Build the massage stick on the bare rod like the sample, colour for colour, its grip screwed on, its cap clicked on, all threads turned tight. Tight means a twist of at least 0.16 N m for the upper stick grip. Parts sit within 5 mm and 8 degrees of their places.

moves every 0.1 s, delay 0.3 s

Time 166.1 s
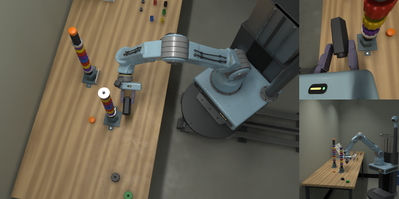C570 R476837374492550414400500509036e528748395

R500485500e497483500
R500490500e497488500
hold
hold
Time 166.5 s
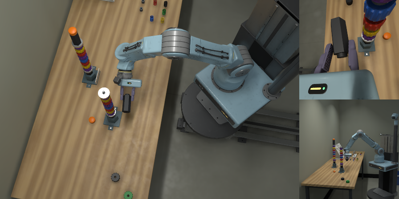C570 R476828374492550414400500509036e528740395

hold
hold
hold
R500495500500503496500
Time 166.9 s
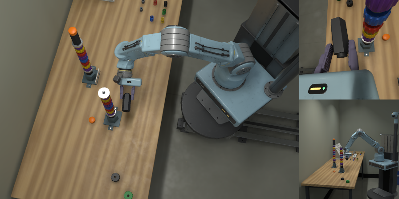C570 R476827374493550414400500509036e527738395

R501490500501506491500
R503482501502510484500
R506477501502514478500
R509474502501516476500
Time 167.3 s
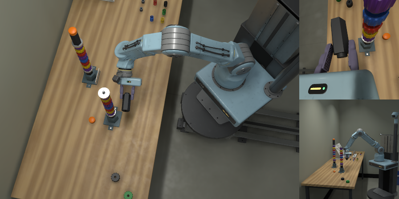C570 R476825374492551414401506513036e529737395

R511474502501517476500
R511475502502517476500
R512475501502518476500
R513476502501519476500
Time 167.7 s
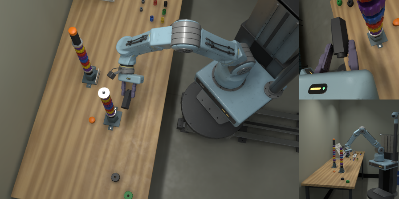C570 R480815375491556418414537535036e538727396

R513475502501519477500
R513475502501519477500
R512475502501519477500
R511474502501520478500
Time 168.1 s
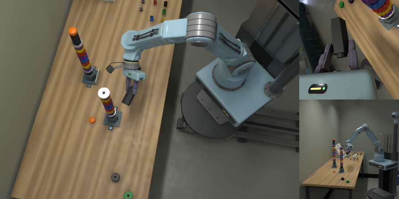C570 R485804376490562422445561557036e550719397

R509473502501521478500
R507473501501521478500
R504473500501521479500
R501473499501522480500
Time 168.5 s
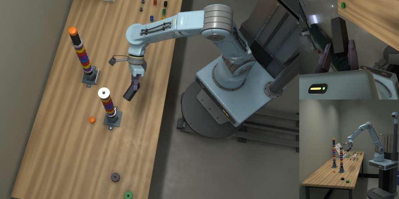C570 R490793377489568427487572568036e562712399

R498472499501523479500
R493474498501522480500
R489475497501522481500
R484477496500524481500
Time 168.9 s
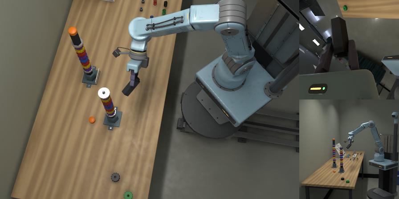C570 R490781376488573433532567567036e570709401

R481480496500524481500
R479483495500524481500e487506488
R478486493500524482500
R476489492501525483500
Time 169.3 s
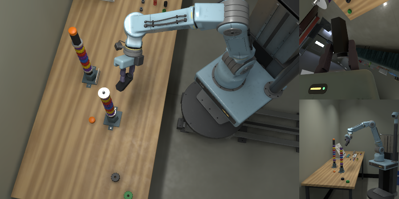C570 R484771375488578438570551550036e569709399

R474491492501525483500
R474493491500526484500
R474496490500526484500
R475499489500526484500
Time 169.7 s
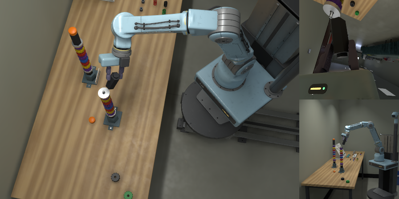C570 R474766372487582445594529521036e562713393

R476502489500524486500
R482502492500519490500
R489502494500513493500
R495501497
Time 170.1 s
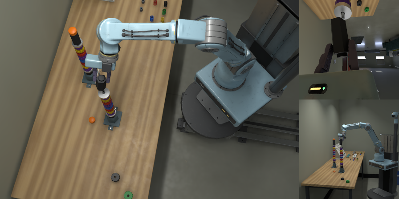C570 R463765367486586451598506484036e552719388

R498500499499502499500
hold
hold
R502500499
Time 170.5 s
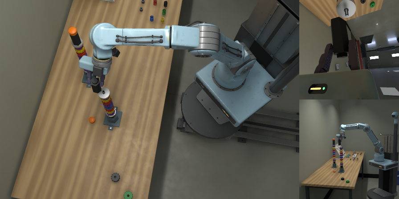C570 R460766365486587452596500472036e549722387

R505500498500500499500
R509500498500500498500
R511500498500500497500
R510499498499500497500
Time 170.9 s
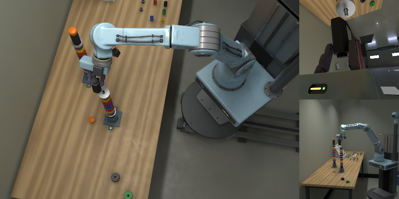C570 R461766365487587452596499472036e550721387

R507500498
R503501499
R501502500
R500503500
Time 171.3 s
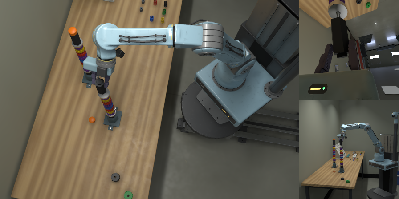C570 R465766364490587451596495472036e552720387

R500504500
R500505500
R500505500
R500506500
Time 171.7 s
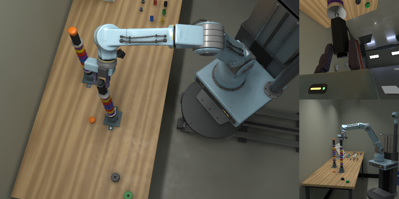C570 R465767364490587451596495472036e552720387

R500506500
R500505500
R500504500
hold
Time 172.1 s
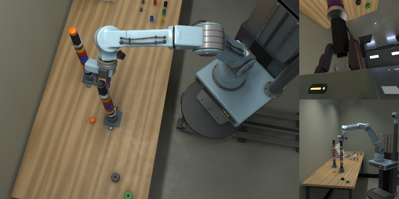C570 R465770364490587451596495472036e552720386

hold
hold
R499501499500510500500
R498501497500522499500
R497501495500533499500
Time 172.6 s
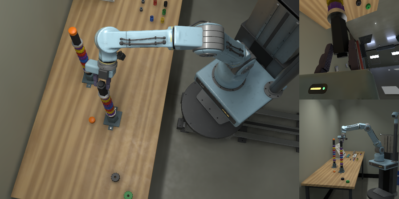C570 R465770364490587451596496472036e552720386

R496501495500538499500
R497501496500535499500
R497501497500527499511
R498501498500515499500
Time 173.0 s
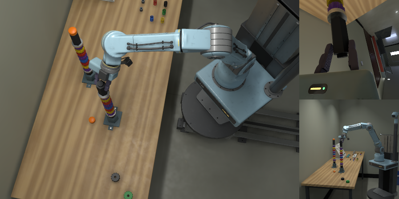C570 R464770363470587460575496434036e561717381

R499501499500505500500
hold
R501500500500498499500
R503502499503489496500
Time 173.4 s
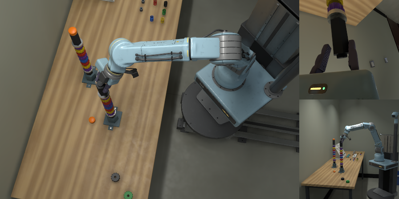C570 R463771362460587469555496417047e565717376

R504503499508477493500
R504505501513465492500
R505506504517457492500
R505505507519454494500
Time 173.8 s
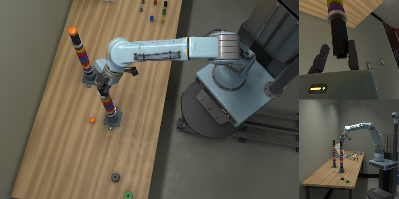C570 R464771361471590469569497427047e561718377

R504503508519454495500
R502501510519454498500
R500501511517454500500
R499500509511454502500
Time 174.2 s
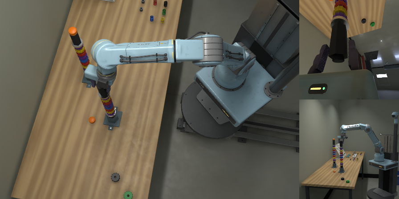C570 R466773364497599484599501485047e550725378

R497500508504454501500
R495500507501454500500
R494500507500454501500
R494500505500453501500
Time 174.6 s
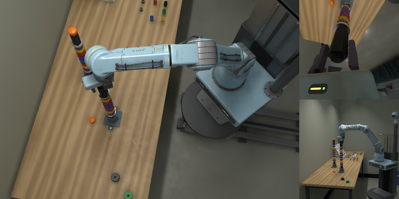C570 R466773368500600500585500552047e547727377

R493499504500453500500
R491500502500454500500
R491500501500454500500
R492500500500454501500
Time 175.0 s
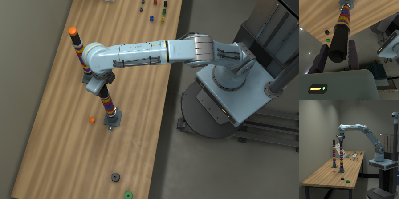C570 R463773370500600500532500595047e544728381

R492500498500453501500
R492500497501453500500
R493500496501454500500e489508508
R494500494500454500500e490507507
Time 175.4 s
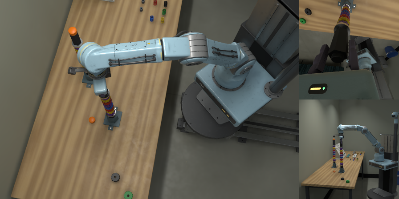C570 R459773370500600500464500593047e540730383

R495499494500454500500e492506505
R496500492500453500500
R497501491500454500500
R499500491500454501500
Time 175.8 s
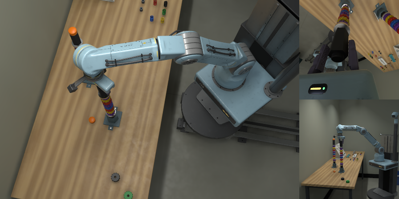C570 R456773368500600500413500549047e536733386

R500500491500454501500
R502500492501453500500
R503500492501453500500
R505500492500454500500
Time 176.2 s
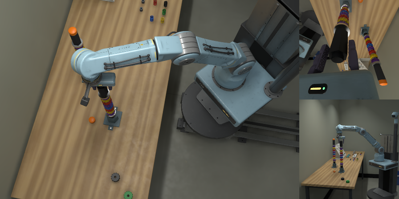C570 R456773364500600500402500481047e534734386

R506499494500455501500
R506500497500462501500
R506500500500471500477e504494508
R504500501500483500500
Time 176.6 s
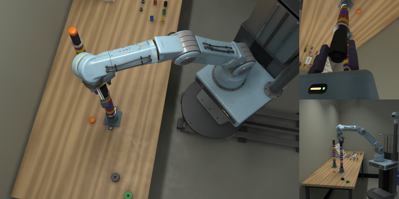C570 R458773361500600500436500423047e535733387

hold
hold
hold
R500500500500500500500
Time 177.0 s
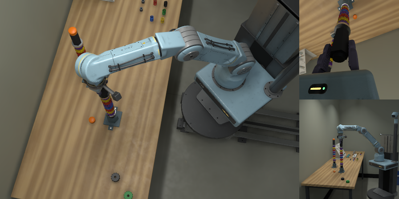C570 R459773361500600500460500408037e536731389

hold
hold
R498500501500513500500
R496500503500528500500
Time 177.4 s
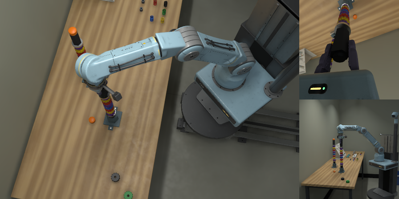C570 R459773361500600500460500408036e536731389

R495501504500540499500
R495501505500548499500
R496501506499551499500
R498501508499553500500
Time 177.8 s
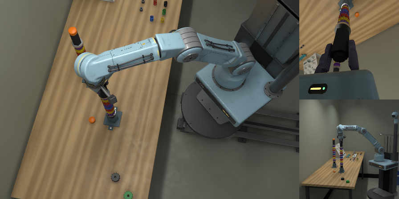C570 R458773362500600500430500429036e535733388

R499501507499553499500
R500501507499553499500
R502501507499553499500e504496501
R504501507499553500500
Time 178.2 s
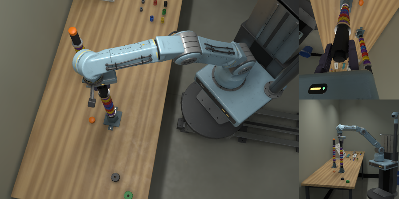C570 R457773365500600501400500498036e535733385

R504501506498552500500
R505501505498553499500
R507501503498553500500
R508501502499552500500
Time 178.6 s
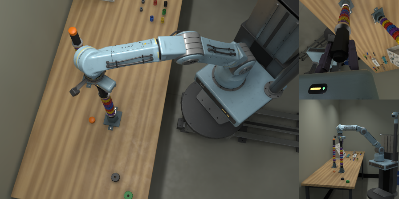C570 R458773369500600501428499569036e538731385

R508501500499552500500
R507501499498552500500
R507501498498553500500
R507501496498553500500
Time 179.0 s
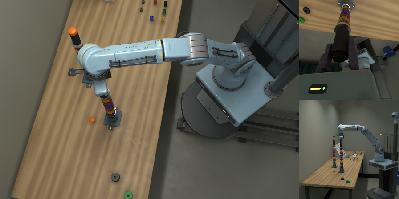C570 R461773370500600502498498600036e542729382

R506501494498552500500
R505501493498551500500
R503501492498549500500e504500495
R502501492499550500500e503500495
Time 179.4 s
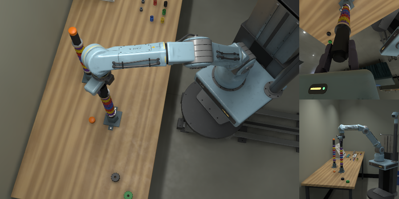C570 R464773369500600501570499572036e545728378

R501501492498550500500e502502493
R499502492499550500500e501507487
R498502492499545501500e500508486
R498502493499536501511
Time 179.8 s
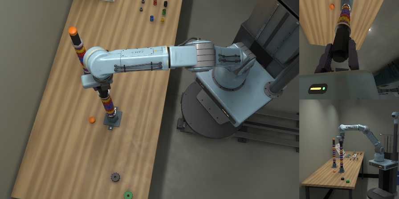C570 R465773366501600501600499506036e546729375

R498501496499523501500
R498501498
R499500499499502500500
R500500500500500500500
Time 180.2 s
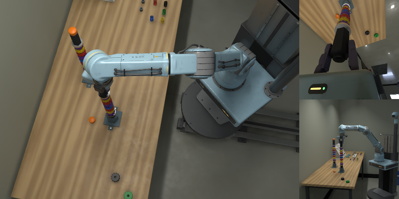C570 R465774363500600501589500454046e546731371

R501500501500490500500
R504500502500477500500
R504500506500465501500
R503500507500456501500e504491510
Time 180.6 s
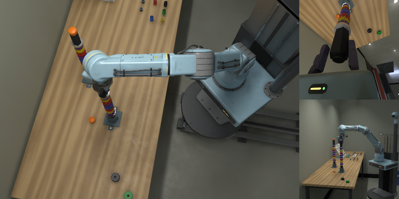C570 R465774363500600500590500457047e546731371

R501499508500452500500
R498499509500451500500
R497500508500451501500
R495500508500450501500
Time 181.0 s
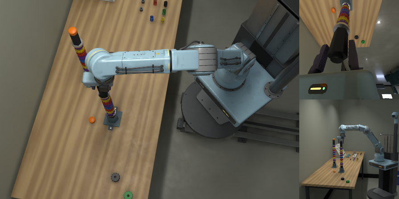C570 R466774366500600500599500516047e547728374

R494500507500449501500
R492500506501448500500
R492499504501447500500
R490500502500446500500
